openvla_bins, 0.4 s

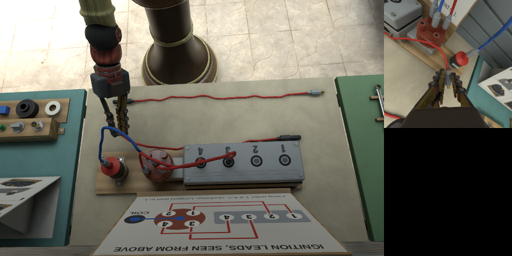R -223 3 812, -2 84 54, -76 33 -55, 17. Camera 882, -7 -34 -94

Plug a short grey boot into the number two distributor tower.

148 127 109 89 164 144 0
